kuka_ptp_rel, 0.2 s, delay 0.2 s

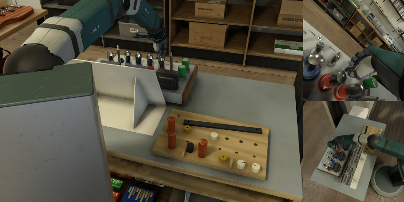R joints 33 77 50 17 0, 706 -401 125, 0 0 -100, 84 -54 0, 14, tips 15 32 124, 24 61 125, 6 61 125. Torso joints 789. Base. Camera -492 -138 767, 80 -14 -59, -20 -98 -3

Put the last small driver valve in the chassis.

PTP_REL {A1 -0.03, A2 0.70, A3 -0.92, A4 0.26, A5 0.01}
GRIP(0.2)
